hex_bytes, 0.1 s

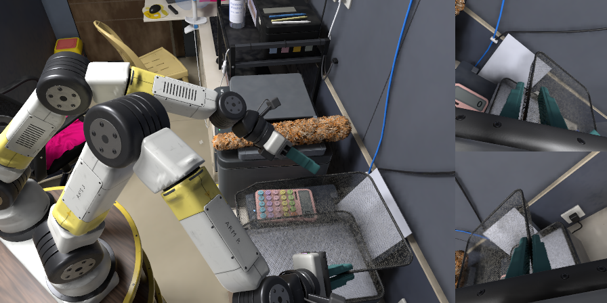R 246 712 309, 73 53 42, 11 51 -85, 8. L 212 683 578, 82 52 -22, 11 -52 -85, 26. Camera 1818, 0 74 68, 100 0 0

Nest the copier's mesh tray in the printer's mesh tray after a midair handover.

800800800800800800FF67977FE85B800800800C2D
